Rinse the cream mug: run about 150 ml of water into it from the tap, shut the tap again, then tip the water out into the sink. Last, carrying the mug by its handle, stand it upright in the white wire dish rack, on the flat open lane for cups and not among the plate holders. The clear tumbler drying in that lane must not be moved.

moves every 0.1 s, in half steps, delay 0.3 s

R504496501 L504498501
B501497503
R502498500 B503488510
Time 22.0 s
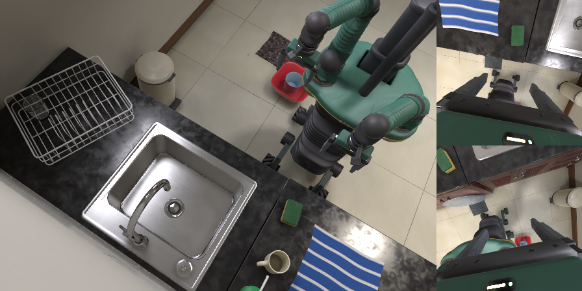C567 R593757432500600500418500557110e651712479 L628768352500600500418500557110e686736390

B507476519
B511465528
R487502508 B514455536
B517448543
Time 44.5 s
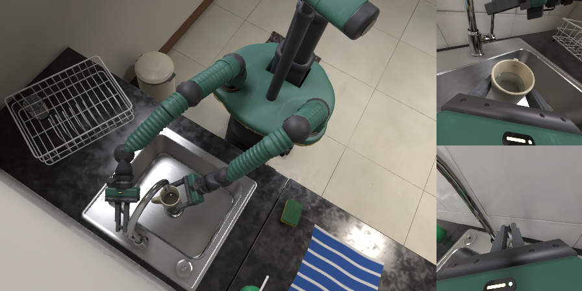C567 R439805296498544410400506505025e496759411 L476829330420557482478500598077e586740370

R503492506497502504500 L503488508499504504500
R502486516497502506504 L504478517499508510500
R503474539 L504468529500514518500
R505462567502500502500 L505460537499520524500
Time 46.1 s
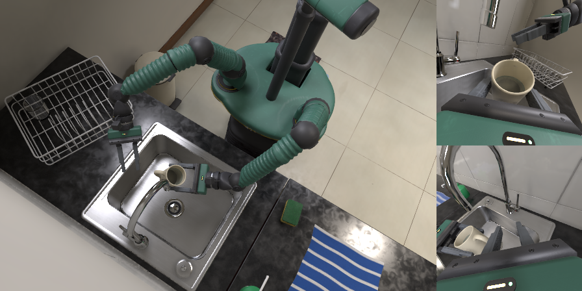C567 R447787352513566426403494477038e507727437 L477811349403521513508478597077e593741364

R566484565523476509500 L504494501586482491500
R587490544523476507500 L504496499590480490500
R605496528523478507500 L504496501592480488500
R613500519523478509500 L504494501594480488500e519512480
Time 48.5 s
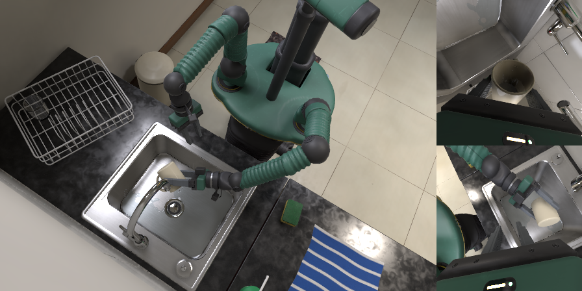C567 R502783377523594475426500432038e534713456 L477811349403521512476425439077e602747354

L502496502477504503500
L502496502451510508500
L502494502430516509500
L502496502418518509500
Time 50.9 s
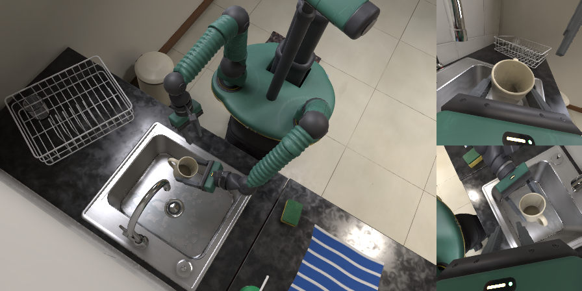C567 R502783377523594475426500432038e534713456 L493805357416538538543504590077e599731371

L561474526492532483500
L559474526492530485500
L548478520494524487500
L532484516495516491500
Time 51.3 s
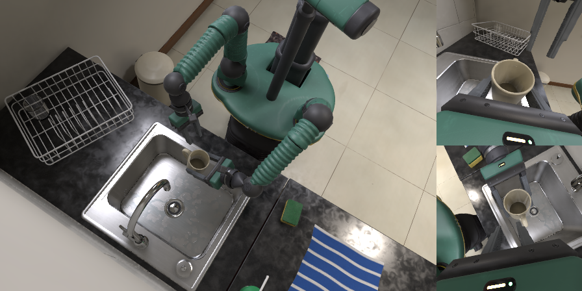C567 R502783377523594475426500432038e534713456 L505800363432551553563502578077e600728375

L515490510499508496500
L505494505
hold
hold
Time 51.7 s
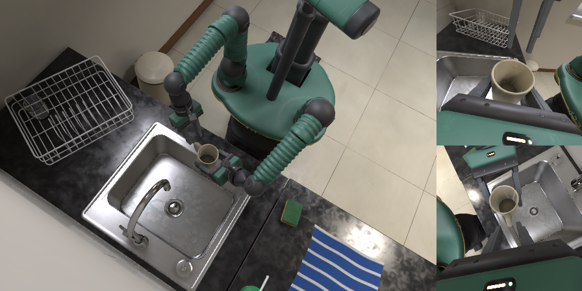C567 R502783377523594475426500432038e534713456 L512797366443557559572500569077e601726377

R504510501
R508526497500502500500
R513544496500506500500
R515556494
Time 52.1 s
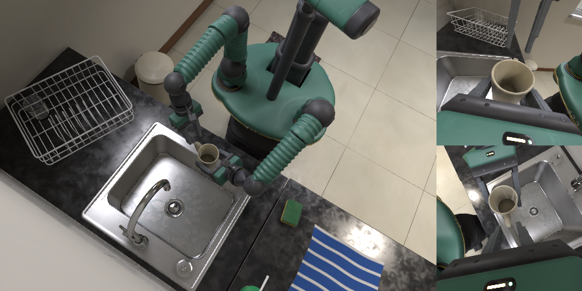C567 R502784377523594475426500432038e534713456 L512797366443557559572500569077e601726377

R515552494498504502500
R513542492
R509528495
R506518497500500500500
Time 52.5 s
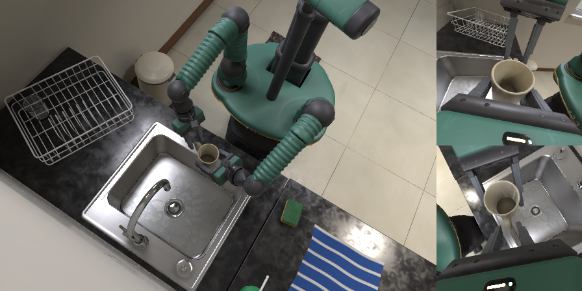C567 R504795375522594474424500435038e534713455 L512798366443557559572500569077e601726377

R504508499
hold
hold
R502496502500500500463
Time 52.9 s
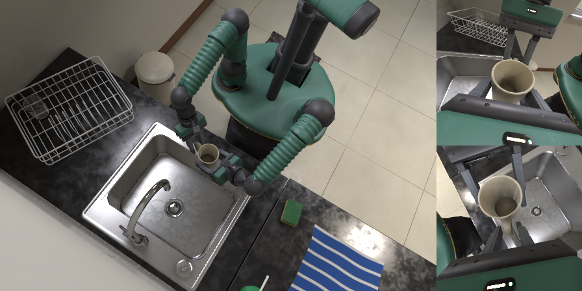C567 R505800374522594474424500435038e534713453 L512798366443557559572500569077e601726377

hold
hold
hold
L502496500500500500500
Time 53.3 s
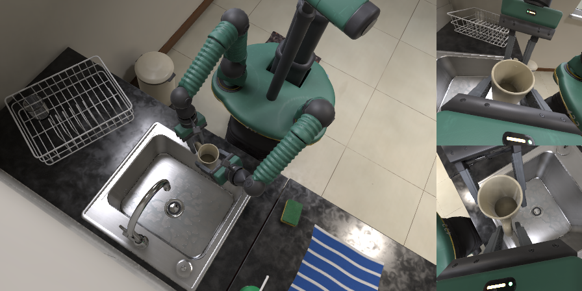C567 R505800374522594474424500435018e534713453 L512798366443557559572500569077e601726377

hold
hold
hold
L500498500500500500533
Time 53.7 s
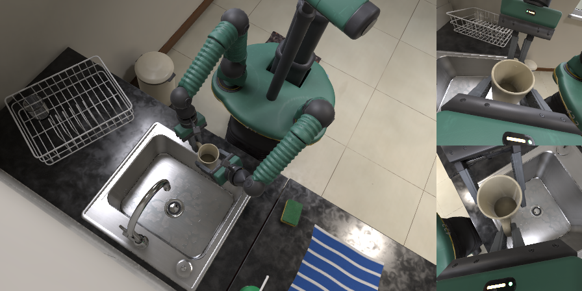C567 R505800374522594474424500435014e534713453 L512798366444557560573500569077e601727376

hold
hold
hold
L504496503
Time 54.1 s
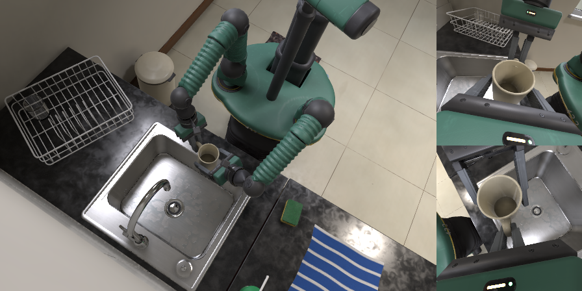C567 R505800374522594474424500435014e534713453 L512798366444557560573500569100e601727376

hold
L506492497
L516482486
R495492505500504500500 L532466470
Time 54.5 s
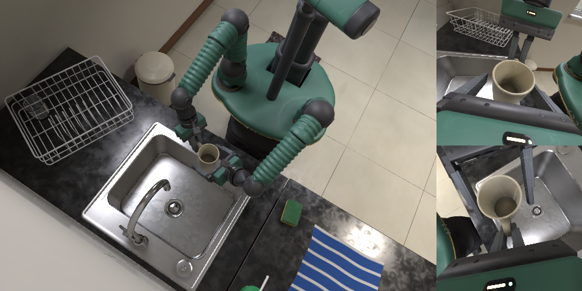C567 R505800374522594474424500435014e534713453 L512797366444557560573499569110e601727376

R482490516500510500500 L548448456
R462488529498518500500 L555436447
R440486545498528500500 L555428449
R424482555498536500500 L544432459
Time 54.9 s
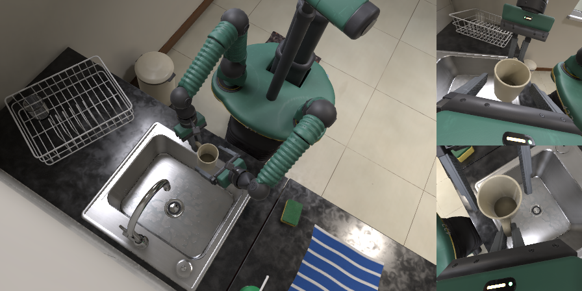C567 R504800375521594474422500438014e534713454 L518791359444557560572500569110e604726376

R418480560498538500500 L530446472
R418482560500538500500 L516466484
R418482560500540500500 L507484495
R418482560500540500500
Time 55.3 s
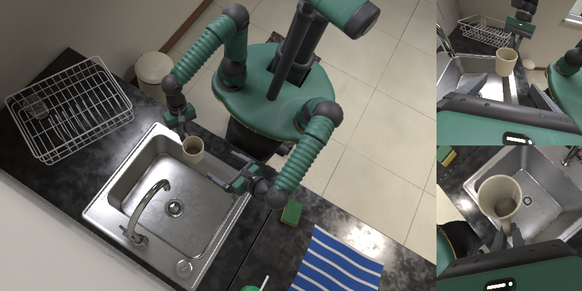C567 R489797386514594469410499457014e534713459 L527778350444557559572500569110e607725375

R417482562500538500500
R417482562500538500500
R418482560498540500500
R418482560498540502500
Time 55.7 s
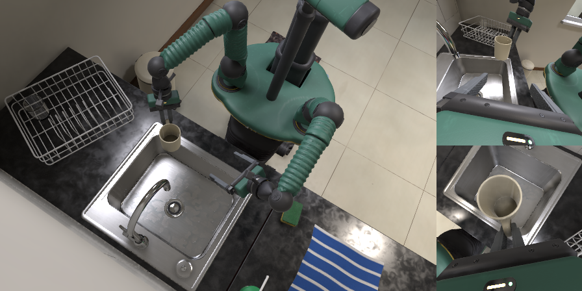C567 R471794398505594467401500485014e533713461 L528777349444557560573499569110e607726374

R418482560500538502500
R418482560500538500500
R418482560500538500500
R417484562500540502500
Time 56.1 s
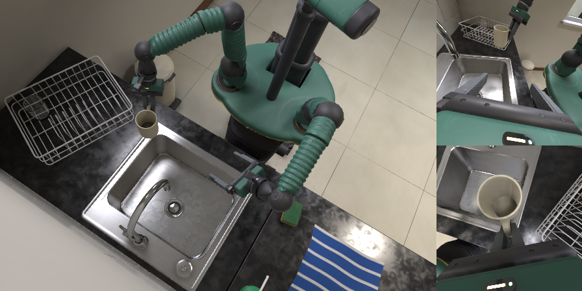C567 R454792411496594466401500513014e529713459 L528777349444557560573499569110e607726374

R417484562500540502500
R419488562498538502500
R419492562498538502500e455518476
R417494562500540502500
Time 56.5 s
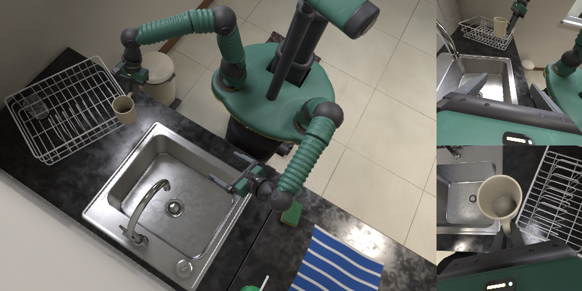C567 R436789423487594469409501541014e522715456 L527777349444557560573500569110e607726374

R417494562500540502500
R419494564500538502500
R419494564499538504500
R419494562499538504500
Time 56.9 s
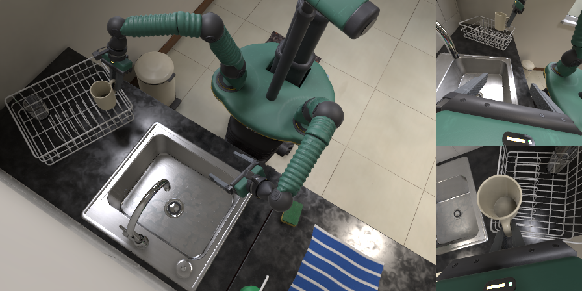C567 R418789436479594474424501565014e511720451 L527777349444557560572500569110e607726374

R419494562500540502500
R424500559500538502500
R432514554499532504500
R450536540499524504500
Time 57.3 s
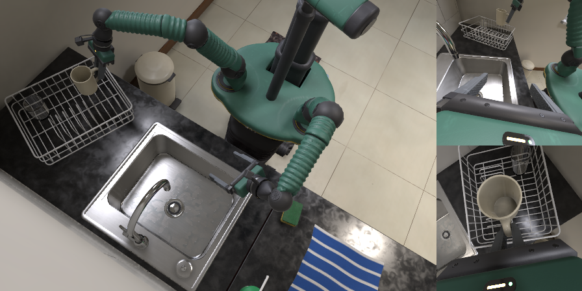C567 R401789450473594482445500583014e497728451 L527777349444557560572500569110e608726374

R475566523499514504500
R491586507
R502594500e492514481
R506586499
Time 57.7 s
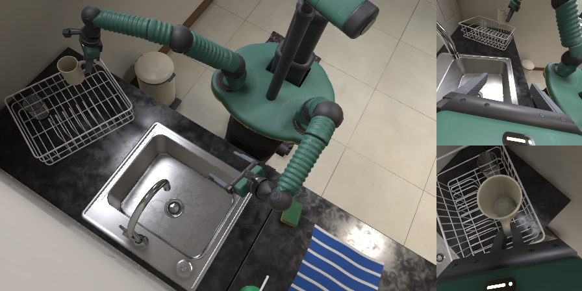C567 R389798458469594487461500592014e487736452 L527777350444557560573499569110e608726374

R506572499
R504550499
R504532499
R504514501
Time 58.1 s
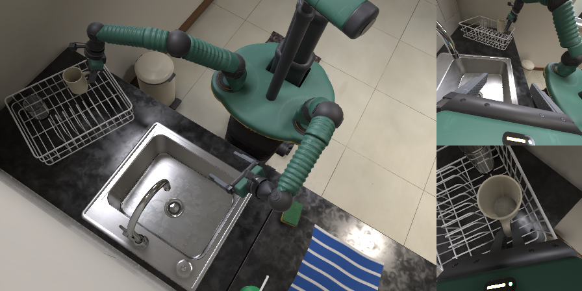C567 R389817458469594487461500592014e486739449 L527777349444557560573499569110e608726374

R504500501
R504494501
hold
hold
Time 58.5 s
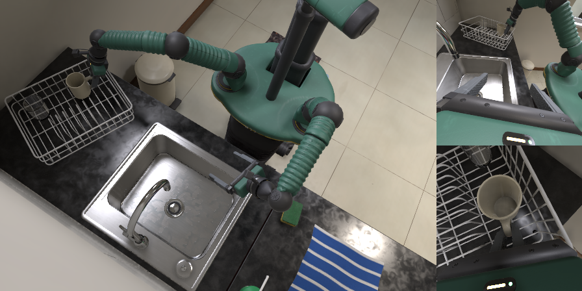C567 R389822458469594487461500592014e485740449 L527777349444557560573499569110e608726374

hold
hold
R502492500
L506496499
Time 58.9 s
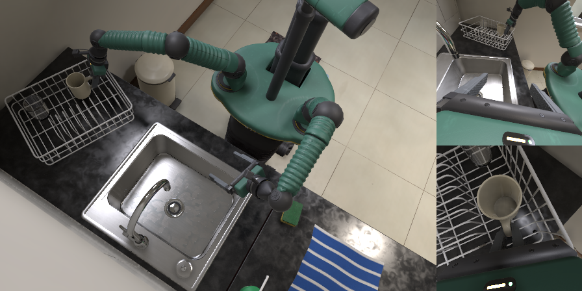C567 R389822458469594487461500592014e485740449 L527777349444557560573499569110e608726374

R504492501
hold
hold
hold
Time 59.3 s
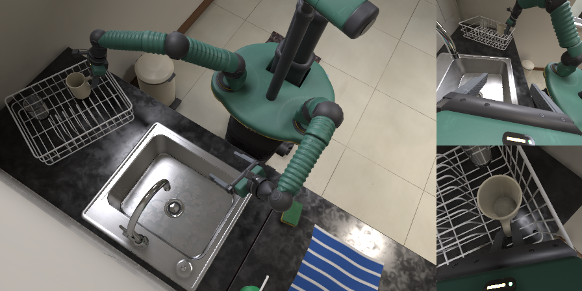C567 R389822458469594487461500592014e485740449 L528777349444557560573499569110e608726374

R502494500
R502498500
R502502500
R504506501
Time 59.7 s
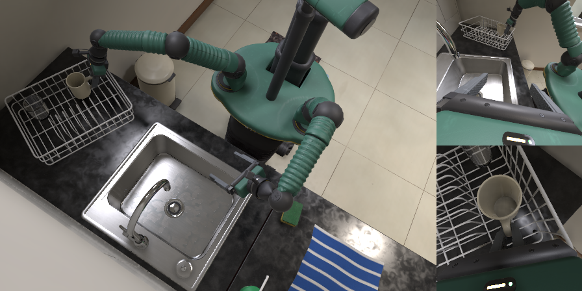C567 R389822458469594487461500592014e485740449 L528777349444557560573499569110e608726374

R504506501
R504506501
R504492501
hold
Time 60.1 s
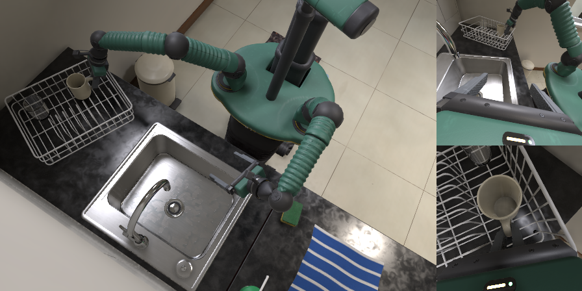C567 R389824458468594487461500592014e485740449 L528777349444557560573499569110e608726374

hold
hold
hold
hold
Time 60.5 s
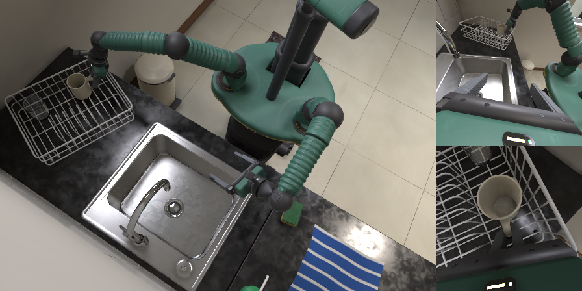C567 R389824458469594487461500592014e485740449 L528777349444557560573499569110e608726374

R502496500500500502519
hold
hold
hold
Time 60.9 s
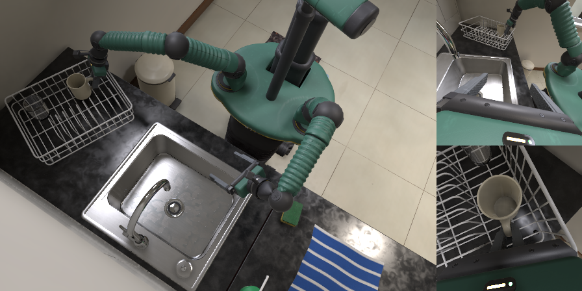C567 R389824458469594487461499592016e485740449 L528777349444557560573499569110e608726374

R502492500
R506482501
R510468503
R515450506
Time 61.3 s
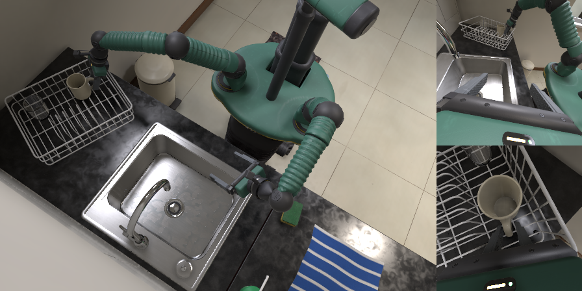C567 R389823458468594487461499592033e485740449 L528777349444557560573499569110e608726374

R519432507
R519418507
R517408506
R517402506
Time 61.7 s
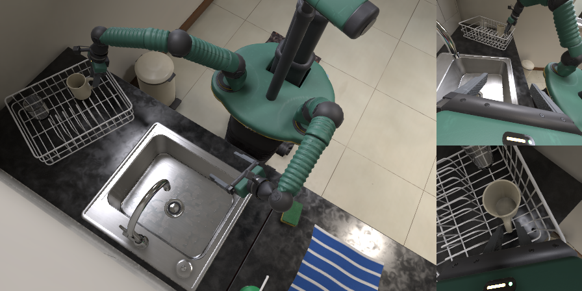C567 R392814459468594487461499592033e488736450 L528777349444557560573499569110e608726374

R515398506
R513400506
R511410506
R510432503
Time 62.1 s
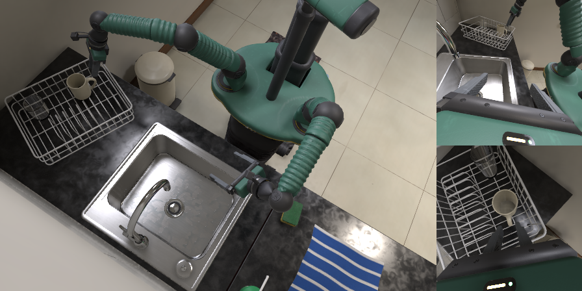C567 R395795460468594487461499592033e493731452 L528777349444557560573499569110e608726374

R508456503
R504478501
R502490500
hold
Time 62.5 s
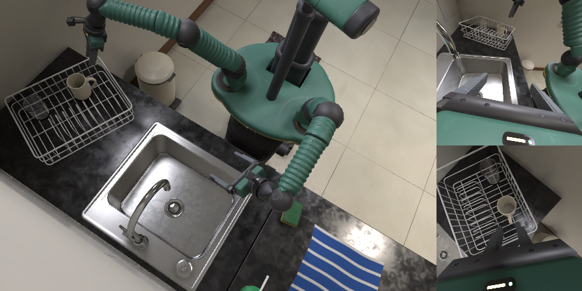C567 R396781461468594487461499592033e494730454 L528777349444557560573499569110e608726374

hold
hold
hold
R504498501
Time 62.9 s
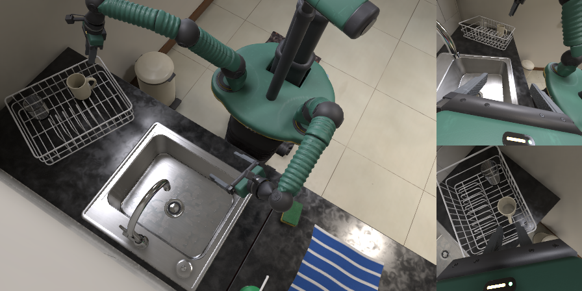C567 R396780461468594487461499592033e493730455 L528777349444557560573499569110e608726374

hold
hold
hold
hold
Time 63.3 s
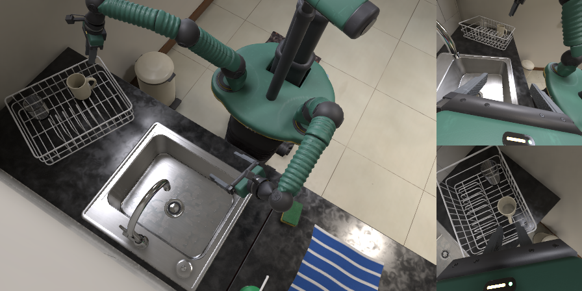C567 R396780461468594487461499592033e494730455 L528777349444557560573499569110e608726374

hold
hold
hold
hold
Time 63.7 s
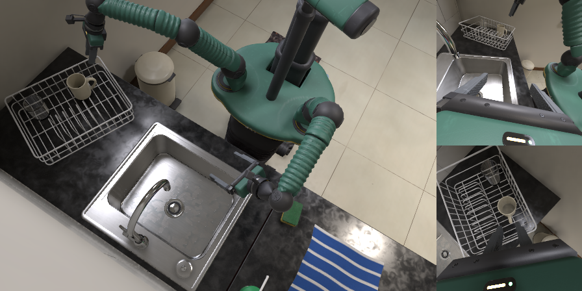C567 R396780461468594487461499592033e494730455 L528777349444557560573499569110e608726374

hold
hold
hold
hold
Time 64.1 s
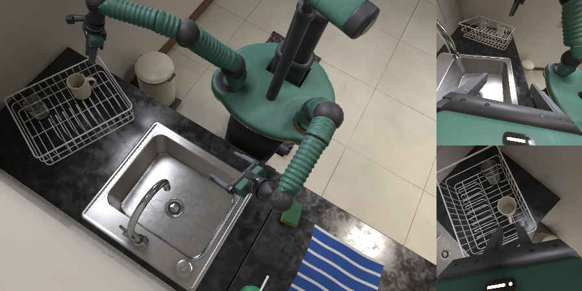C567 R396780461468594487461499592033e494730455 L528777349444557560573499569110e608726374

hold
hold
hold
hold
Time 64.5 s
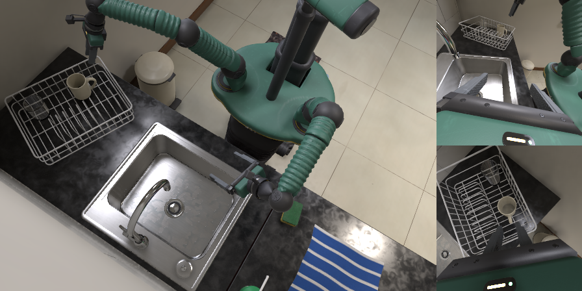C567 R396780461468594487461499592033e494730455 L528777349444557560573499569110e608726374

hold
hold
hold
hold
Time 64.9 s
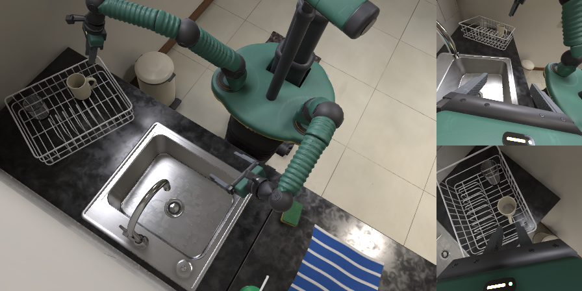C567 R396780461468594487461499592033e494730455 L528777349444557560573499569110e608726374

done
